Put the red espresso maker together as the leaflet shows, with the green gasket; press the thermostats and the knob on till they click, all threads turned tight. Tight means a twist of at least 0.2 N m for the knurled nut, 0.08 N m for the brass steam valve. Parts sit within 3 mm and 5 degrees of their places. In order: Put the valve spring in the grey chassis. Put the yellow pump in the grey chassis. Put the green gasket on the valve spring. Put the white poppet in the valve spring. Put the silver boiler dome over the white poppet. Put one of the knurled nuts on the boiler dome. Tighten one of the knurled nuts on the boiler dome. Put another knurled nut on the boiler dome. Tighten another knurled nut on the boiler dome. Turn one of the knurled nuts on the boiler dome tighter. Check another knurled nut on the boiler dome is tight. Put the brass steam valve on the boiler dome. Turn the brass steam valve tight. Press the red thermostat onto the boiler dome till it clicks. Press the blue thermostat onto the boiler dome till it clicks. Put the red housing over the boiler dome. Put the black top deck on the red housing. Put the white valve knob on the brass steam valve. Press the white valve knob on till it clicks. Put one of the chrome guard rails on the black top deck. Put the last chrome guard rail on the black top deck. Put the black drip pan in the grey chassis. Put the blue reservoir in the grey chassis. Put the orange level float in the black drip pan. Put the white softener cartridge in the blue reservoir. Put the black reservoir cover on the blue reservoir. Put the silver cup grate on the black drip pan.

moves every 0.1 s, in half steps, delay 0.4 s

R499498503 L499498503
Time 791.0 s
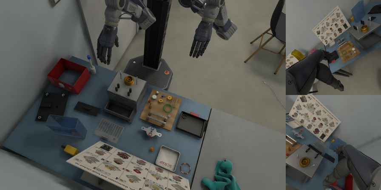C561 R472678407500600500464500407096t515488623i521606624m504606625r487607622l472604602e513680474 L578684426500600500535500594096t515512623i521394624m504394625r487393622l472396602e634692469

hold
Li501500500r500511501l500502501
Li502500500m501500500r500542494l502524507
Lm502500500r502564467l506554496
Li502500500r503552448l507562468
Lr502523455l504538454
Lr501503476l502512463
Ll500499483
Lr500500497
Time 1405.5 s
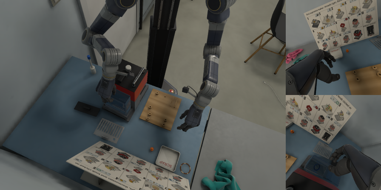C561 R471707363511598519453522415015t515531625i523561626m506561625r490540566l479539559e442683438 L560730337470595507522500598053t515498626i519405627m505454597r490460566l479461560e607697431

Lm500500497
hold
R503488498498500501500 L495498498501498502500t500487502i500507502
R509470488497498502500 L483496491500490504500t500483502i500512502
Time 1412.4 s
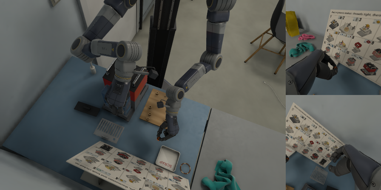C561 R487670330500600500461500408015t515531625i523561626m506561625r490540566l479539559e444658396 L534725320450581471450501587000t515462624i517443625m506455563r490457556l478459551e601694417

L550420552500484500500t502489497e502504520
L549424550500486500500
L542438541502488499500
L529456532502492499500
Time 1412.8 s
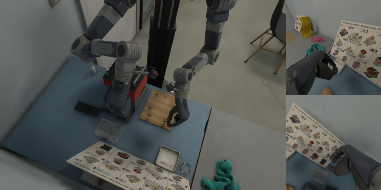C561 R488670330500600500461500408015t515531625i523561626m506561625r490540566l479539559e444658396 L545707332453581465441501581000t515462624i517443625m506455563r490457556l478459551e601697427

L514476517500496500500
hold
hold
hold
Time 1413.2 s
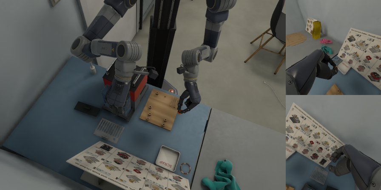C561 R488670330500600500461500408015t515531625i523561626m506561625r490540566l479539559e444658396 L555691342456581461434500575000t516462624i517443625m506455563r490457556l478459551e601698429

hold
B494499498
B485497495
B474495493
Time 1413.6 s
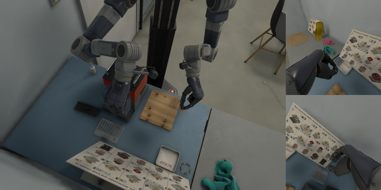C561 R488670330500600500461500408015t515531625i523561626m506561625r490540566l479539559e444658396 L556690342457581461433500574000t516462624i517443625m506455563r490457556l478459551e601698429

B464492490
B455491487
B449490484
B443489483
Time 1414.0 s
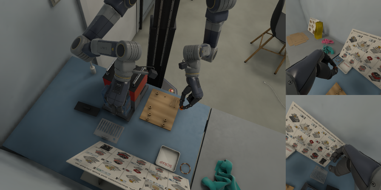C561 R485671336500600500460500408015t515531625i523561626m506561625r490540566l479539559e442658403 L554690347456581462434500575000t516462624i517443625m506455563r490457556l478459551e600698435

B439488482
B437487481
B437487481
B438488482
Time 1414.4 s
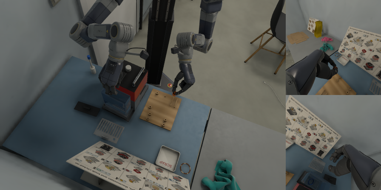C561 R476670363500600500456500410015t515531625i523561626m506561625r490540566l479539559e436658431 L545690371454581463438500578000t516462624i517443625m506455563r490457556l478459551e595698455

L503500501 B442489483
B448490484
B454491486
B462492489
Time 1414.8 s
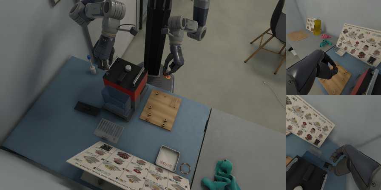C561 R466670396500600500451500413015t515531625i523561626m506561625r490540566l479539559e430658465 L535690399453581466442500582000t516462624i517443625m506455563r490457556l478459551e590698480

B472494492
B482496495
hold
hold
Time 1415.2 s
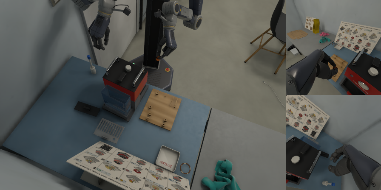C561 R461670418500600500447500415015t515531625i523561626m506561625r490540566l479539559e428658491 L530690419451581468446500584000t516462624i517443625m506455563r490457556l478459551e588698499

hold
hold
hold
hold
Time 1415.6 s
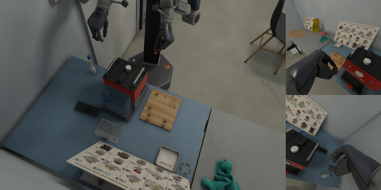C561 R459670425500600500446500416015t515531625i523561626m506561625r490540566l479539559e427658497 L528690426451581468447500585000t516462624i517443625m506455563r490457556l478459551e588698503

hold
hold
hold
hold
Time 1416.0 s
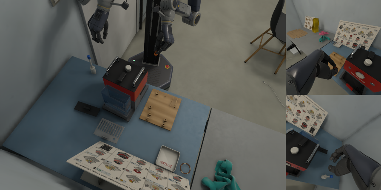C561 R459670425500600500446500416015t515531625i523561626m506561625r490540566l479539559e427658497 L529690425451581469447500585000t516462624i517443625m506455563r490457556l478459551e588698503

L480522502500496500500
L456544504500492500500
L438562505500490500500
L429572504498488501500
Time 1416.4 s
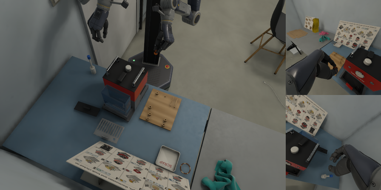C561 R459670425500600500446500416015t515531625i523561626m506561625r490540566l479539559e427658497 L528690425451581469447500585000t516462624i517443625m506455563r490457556l478459551e588698503

L425578501498488501500
L425578501500488500500
L428576502500486500500
L429578504501486502500
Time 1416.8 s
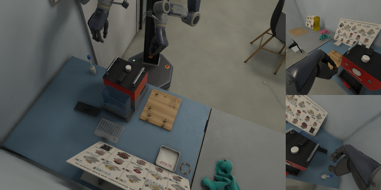C561 R459670425500600500446500416015t515531625i523561626m506561625r490540566l479539559e427658497 L516703425453581465440500580000t516462624i517443625m506455563r490457556l478459551e585697499

L433582504501488502500e444476454
L442584503498488501500
L460586502498488501500
L478584501501492502500
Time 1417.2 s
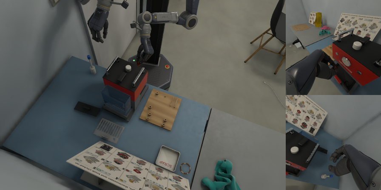C561 R459670425500600500446500416015t515531625i523561626m506561625r490540566l479539559e427658497 L501719425457581461433501574000t516462624i517443625m506455563r490457556l478459551e576693488

L492560502503496501500
L501532502
L504514502500500500500
L504504502
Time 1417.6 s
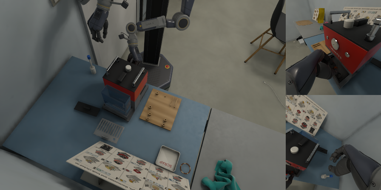C561 R459670425500600500446500416015t515531625i523561626m506561625r490540566l479539559e427658497 L489741425460581456426501568000t516462624i517443625m506455563r490457556l478459551e564689483

hold
hold
hold
L500500496502500499500
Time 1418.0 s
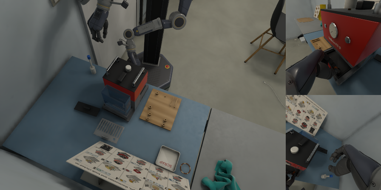C561 R459670425500600500446500416015t515531625i523561626m506561625r490540566l479539559e427658497 L488745425461581456426500567000t516462624i517443625m506455563r490457556l478459551e562689484

L496502489
L495506487
L495508487502500499500
L496514489
L499518494
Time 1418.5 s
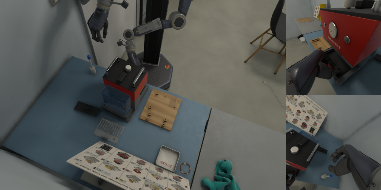C561 R459670425500600500446500416015t515531625i523561626m506561625r490540566l479539559e427658497 L488746423461581457426500567000t516462624i517443625m506455563r490457556l478459551e561688483

L501516497
L503510501
L504504502
hold
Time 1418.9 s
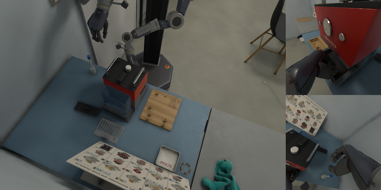C561 R459670425500600500446500416015t515531625i523561626m506561625r490540566l479539559e427658497 L486749421461582457426500567000t516462624i517443625m506455563r490457556l478459551e558686482

L503500501
hold
L501498502
hold
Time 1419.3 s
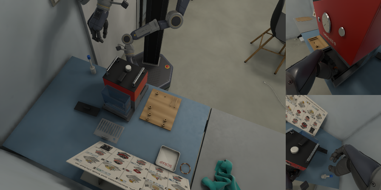C561 R459670425500600500446500416015t515531625i523561626m506561625r490540566l479539559e427658497 L487751421461582457426500567000t516462624i517443625m506455563r490457556l478459551e557686482

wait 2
L503500501498500501500
L502504499
L503506501
L501506502
L501506502
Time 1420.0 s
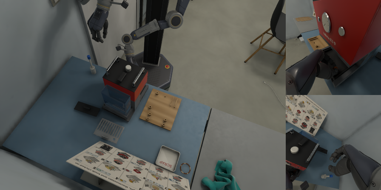C561 R459670425500600500446500416015t515531625i523561626m506561625r490540566l479539559e427658497 L486751421461582457426500567000t516462624i517443625m506455563r490457556l478459551e557686482

L501506502
L501506502
Lt503489496
L503500501
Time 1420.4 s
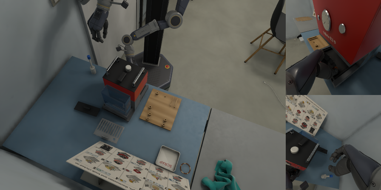C561 R459670425500600500446500416015t515531625i523561626m506561625r490540566l479539559e427658497 L486753420461582457426500567000t516462624i517443625m506455563r490457556l478459551e556686482

hold
hold
hold
hold
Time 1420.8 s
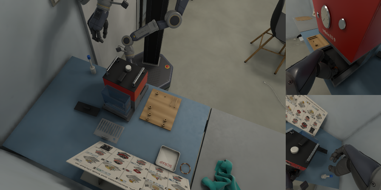C561 R459670425500600500446500416015t515531625i523561626m506561625r490540566l479539559e427658497 L486754420461582457426500567000t517462624i517443625m506455563r490457556l478459551e555686482

hold
hold
hold
Lt500490497
hold
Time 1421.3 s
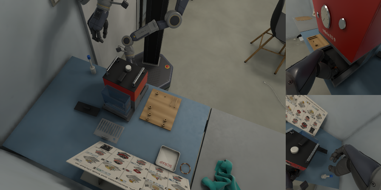C561 R459670425500600500446500416015t515531625i523561626m506561625r490540566l479539559e427658497 L486754420461582457426500567000t517462624i517443625m506455563r490457556l478459551e555686482

hold
hold
hold
hold
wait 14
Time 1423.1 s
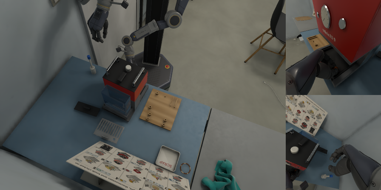C561 R459670425500600500446500416015t515531625i523561626m506561625r490540566l479539559e427658497 L486754420461582457426500567000t516463624i517444625m506455563r490457556l478459551e555686482

Lt501494498i501506498
Lt500499500i500501500
Lt500501500i500499500
Lt500503500i500497500
Lt500504500i500496500
hold
Lt500503500i499498500m500501503r500502502l500501501
Li499499500m500501505r500502504
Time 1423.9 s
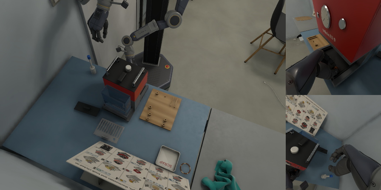C561 R459670425500600500446500416015t515531625i523561626m506561625r490540566l479539559e427658497 L486754420461581457426500567001t516465625i517442626m506455563r490457556l478459551e555686482

Lr500501504l500501501
Lm500500502r500500503l500500502
L501494502t499502500m500500502
L503484501r500500501
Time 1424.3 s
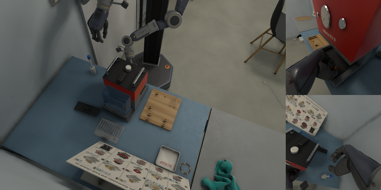C561 R459670425500600500446500416015t515531625i523561626m506561625r490540566l479539559e427658497 L486754420461582457426500567005t516468624i516438626m506456566r490459558l478459552e555686482

L505474504t500501500l501500502
L506470510m500500502r500500502
L512472516t500499500m500501503
L514480524m500501503r500500502l500500502e524510502
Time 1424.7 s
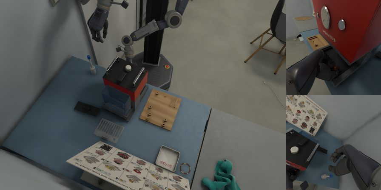C561 R459670425500600500446500416015t515531625i523561626m506561625r490540566l479539559e427658497 L486752420461582457426500567007t515469624i516438626m506456568r490459561l478459554e556686482

L516486528m500500502r500500502e524510505
L514490524m500500502r500500502
L509494516r500500502l500500502
Lm500499502
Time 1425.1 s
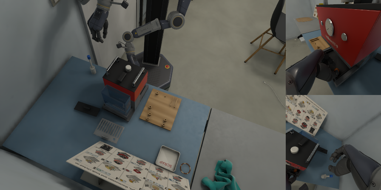C561 R459670425500600500446500416015t515531625i523561626m506561625r490540566l479539559e427658497 L488747425461582457426500567006t516469624i516438626m507457572r490459563l478460556e561688483

Lr500501501
Lr500501501l501501501
hold
Re508508498
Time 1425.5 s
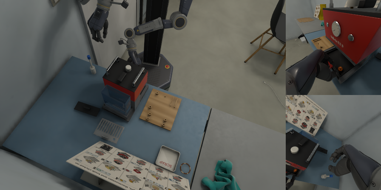C561 R459670425500600500446500416015t515531625i523561626m506561625r490540566l479539559e427658497 L490746427461582457426500567006t515469624i516438626m507456574r490459565l478460558e564690484

Re523526496
Re535538494
Re540540493
Re535532494
hold
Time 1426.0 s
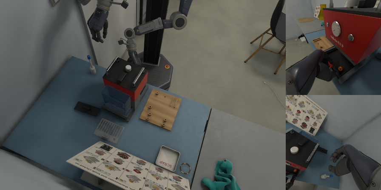C561 R459670425500600500446500416015t515531625i523561626m506561625r490540566l479539559e429661496 L490746427461582457426500567006t515469624i516438626m507456574r490460566l479461559e563689484

hold
hold
R489506509498492501500t500495500i500506500m500506501 L517476502501508497500
R473518518497484502500t500494500i500507500m500507501 L536454498503516494500
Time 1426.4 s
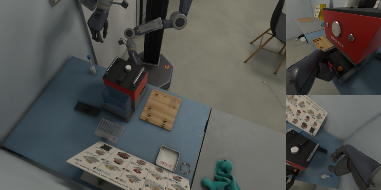C561 R459670425500600500446500416015t515531625i523561626m506561625r490540566l479539559e436668496 L490746427461582457426500567006t515469624i516438626m507456574r490460566l479461559e563689484

R463540523495476503500m500506500 L553440495504522491500
R456558527493470504500 L564432496504528486500
R451566530492468502500 L570430494503530485500
R451566530492466502500 L570432494501530486500
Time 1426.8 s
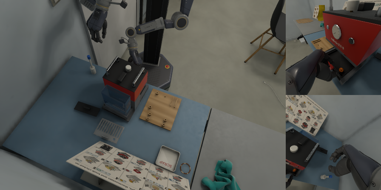C561 R455673427499600498454498411025t515527625i523567626m506567626r490540566l479539559e434670500 L495739427461584462432501573006t515469624i516438626m507456574r490460566l479461559e570691486

R450568529492466502500 L570432494501532486500e542514554
R450568529492468502500 L571432492500532484500
R451568528494468501500 L571432492500530484500
R451568528494468501500e524518555 L570434494498530485500
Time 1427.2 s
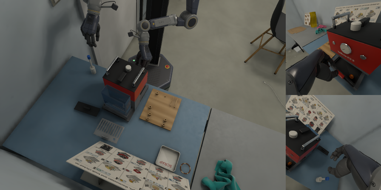C561 R445686432498600493474493404028t515526625i523568626m506568625r490540566l479539559e436683522 L508726426462588471448505585006t515468624i516438626m507456574r490460566l479461559e584696497

R457566525494468501500e518512545 L571434496497532483500
R463562521494472501500e515508531 L571432496496532484500
R482546513496484500500 L570432494496532484500
R496528505 L570434494496530484500
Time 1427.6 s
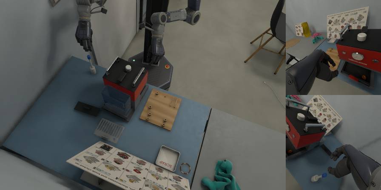C561 R432704438500599487502487401028t515526625i523568626m506568625r490540566l479539559e443690538 L526709424468593481474511596006t515468624i516438626m507456574r490460566l479461559e588698508

R503512501 L571434496494530485500
L571432496492532486500
L571432496492532486500
L570434497492530486500
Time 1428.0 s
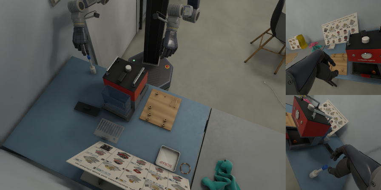C561 R429713440502599484512484402028t515526625i523568626m506568625r490540566l479539559e446691542 L539696423474595484496515599006t515468624i516438626m507456574r490460566l479461559e590698508

L570434497492530486500e563472448
L570432497490532487500
L572432498490532490500
L568436498491530492500
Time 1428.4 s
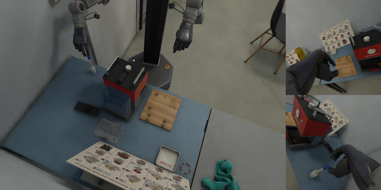C561 R429713440502599484512484402028t515526625i523568626m506568625r490540566l479539559e446691542 L557679422481597483524521595006t515468624i516438626m507456574r490460566l479461559e598695500

L555448499492524493500
L538462502493516495500
R499500503 L519480501496508498500
hold
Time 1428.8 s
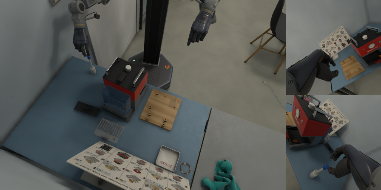C561 R429713440502599484512484402028t515526625i523568626m506568625r490540566l479539559e446691542 L573665421485597479547525585006t515468624i516438626m507456574r490460566l479461559e612687490

hold
L499500503
hold
hold
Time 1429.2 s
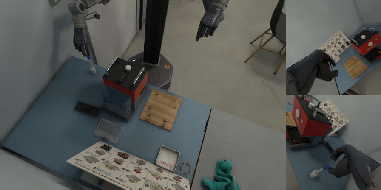C561 R429713440502599484512484402028t515526625i523568626m506568625r490540566l479539559e446691542 L576661421485596478552527581006t515468624i516438626m507456574r490460566l479461559e616684488

hold
L499500503
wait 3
R502510503500498500500
R500522504
R499532503
R501536502
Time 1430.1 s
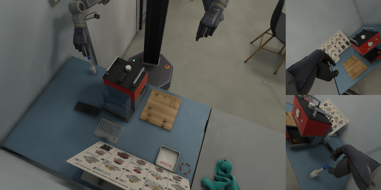C561 R429713440502599484512484402028t515526625i523568626m506568625r490540566l479539559e446691542 L576661421485596478552526581006t515468624i516438626m507456574r490460566l479461559e616684488

R499532503
R499522503
R502512503
hold
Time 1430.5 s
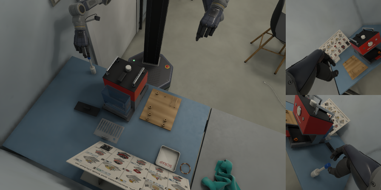C561 R429720440502599485513484402028t515526625i523568626m506568625r490540566l479539559e449693543 L576661421485596478552526581006t515468624i516438626m507456574r490460566l479461559e616684488

hold
hold
hold
Rt500506500i500494500m500495500
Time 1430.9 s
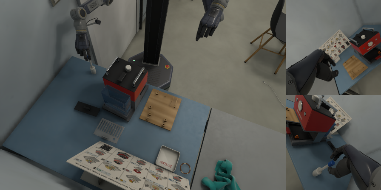C561 R429723440502599484513484402028t515526625i523568626m506568625r490540566l479539559e451693543 L576661421485596478552526581006t515468624i516438626m507456574r490460566l479461559e616684488

hold
Rt500506500i500494500
Rt500505500i500493500m500495500
Rt500505500i500494500
Rt500505499i500493499m500495500
Ri500497499m500499500
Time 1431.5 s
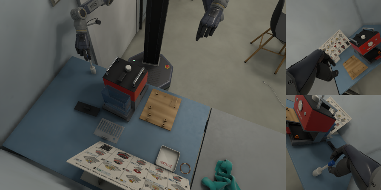C561 R429723440502599485513484402019t515530625i523563626m506564625r490540566l479539559e451693543 L576661421485596478552526581006t515468624i516438626m507456574r490460566l479461559e616684488

Rt501512496i499494498m500496498r500500498l500500498
Rt502519493i498491496m500493496r500500497
Rt503521492i498490496m500491495l501500497
Ri498489496m499490496r500500497
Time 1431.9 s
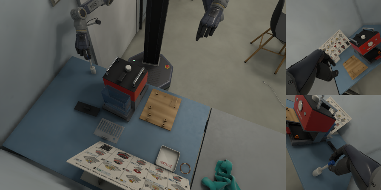C561 R429723440502599484513484402012t515533625i524558626m506561626r490540566l479539559e451693543 L576661421485596478552526581006t515468624i516438626m507456574r490460566l479461559e616684488

Rr500500497l501501497
hold
Rr500500497l500500498
Rl500500498
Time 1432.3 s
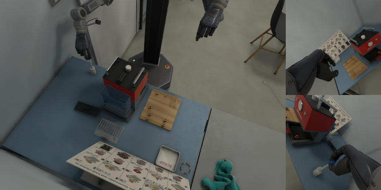C561 R429723440502599485513484402009t515535624i524557625m506561625r490540563l479539557e451693543 L576661421485596478552526581006t515468624i516438626m507456574r490460566l479461559e616684488

R499486503r500501497l500500498
R499464503
R501440502
R501424502m500490495r499501498l500501499e458480494
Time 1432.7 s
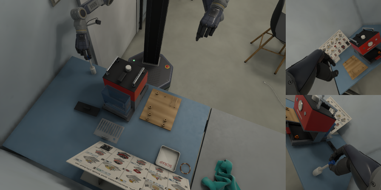C561 R429723440502599485513484402008t515536624i524557625m505561625r490540560l479540554e451693543 L576661421485596478552526581006t515468624i516438626m507456574r490460566l479461559e616684488

R501416502
R501412502
R501422502
R501442502t502519493r500501499l500501499
